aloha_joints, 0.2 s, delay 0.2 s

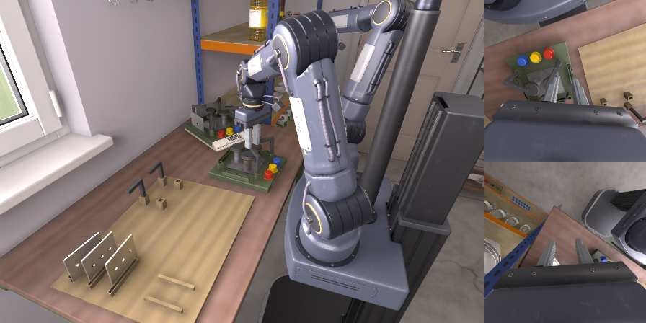R joints 46 -16 -5 101 -14 80 -85, 191 -484 1113, 0 0 -100, -58 82 0, 40. L joints -50 31 0 98 -13 67 31, 328 -66 1034, -1 0 -100, 43 90 0, 26. Torso joints 514. Base. Camera 112 713 1482, 26 -80 -54, -95 -31 2
[-0.865, 0.548, -0.001, 1.715, -0.235, 1.169, 0.549, 0.24, 0.801, -0.288, -0.086, 1.766, -0.245, 1.392, -1.491, 0.36, 0.514, 0.000, 0.000, 0.000]

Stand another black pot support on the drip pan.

[-0.821, 0.542, -0.094, 1.663, -0.214, 1.196, 0.716, 0.25, 0.801, -0.288, -0.086, 1.766, -0.245, 1.392, -1.491, 0.36, 0.514, 0.000, 0.000, 0.000]
